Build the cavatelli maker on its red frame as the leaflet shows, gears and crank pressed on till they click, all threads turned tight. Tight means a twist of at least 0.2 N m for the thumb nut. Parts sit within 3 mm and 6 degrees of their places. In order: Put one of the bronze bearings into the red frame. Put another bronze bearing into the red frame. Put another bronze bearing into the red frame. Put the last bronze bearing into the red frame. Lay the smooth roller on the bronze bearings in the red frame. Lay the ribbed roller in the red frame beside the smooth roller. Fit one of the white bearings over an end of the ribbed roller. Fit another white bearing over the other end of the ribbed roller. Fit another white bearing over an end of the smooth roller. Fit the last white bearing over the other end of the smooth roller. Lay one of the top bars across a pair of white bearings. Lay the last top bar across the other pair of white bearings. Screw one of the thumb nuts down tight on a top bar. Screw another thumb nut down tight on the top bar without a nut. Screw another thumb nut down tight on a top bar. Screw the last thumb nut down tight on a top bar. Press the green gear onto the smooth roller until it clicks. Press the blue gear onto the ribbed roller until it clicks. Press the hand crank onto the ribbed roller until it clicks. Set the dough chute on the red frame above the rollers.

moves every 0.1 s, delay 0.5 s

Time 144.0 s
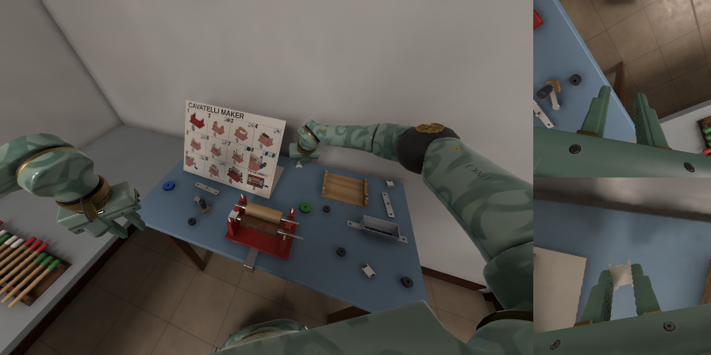C548 R536631389497594535599500510023e580550317 L423599299500600500413500451027e373520252

R488482459500459500500
R489483458500458499500
R489483457500457499500
R489484456500457500500
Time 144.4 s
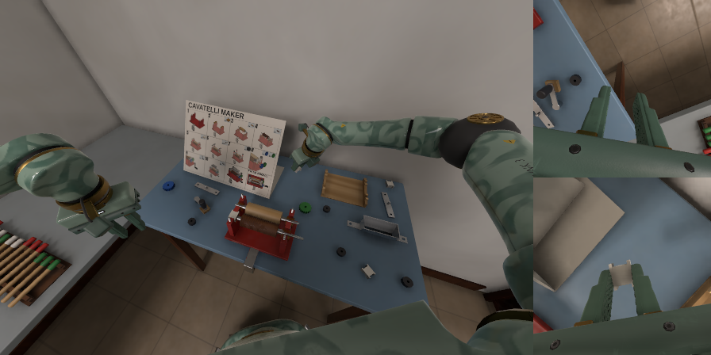C548 R531622374480594528580499560023e594544313 L423599299500600500413500451027e373520252

R489485456500457500500e499488501
R490486455500457500500
R490488455500458499500
R490489454500458499500
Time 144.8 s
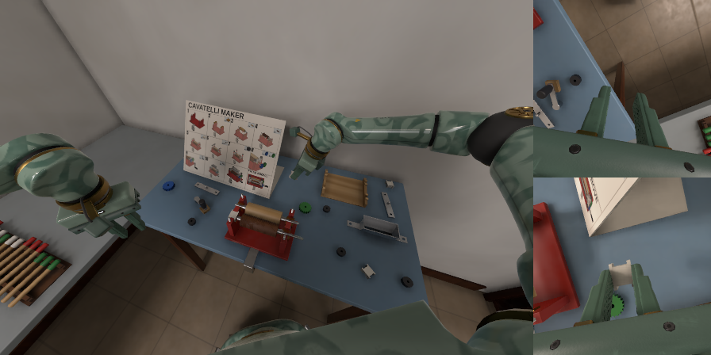C548 R526615357468594512533499594023e600540310 L423599299500600500413500451027e373520252

R491492454500457500500
R492497454499457500500
R492506457499461499500
R493515462500467499500
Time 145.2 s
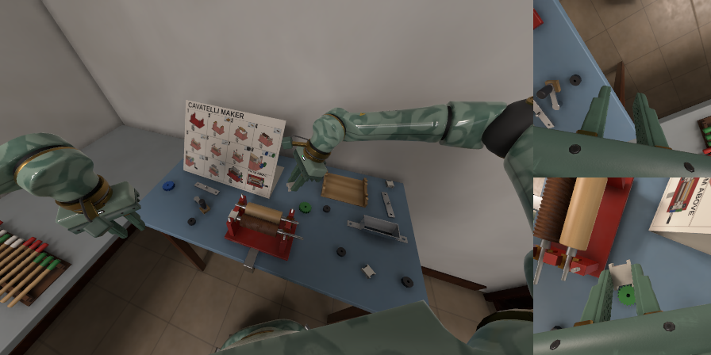C548 R522609339467594491472499596023e601535310 L423598299500600500413500451027e373520252

R496522475500480500500
R499523488500491500500
R500516497
hold
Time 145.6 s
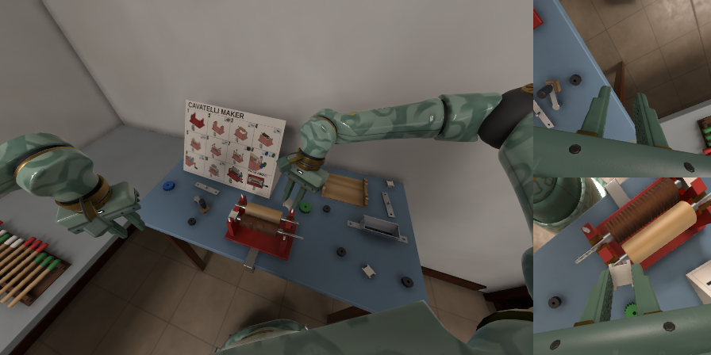C548 R519606320478594474422499562023e597532312 L423598299500600500413500451027e373520252

hold
hold
R500500499499500500500
R500502498496500499500
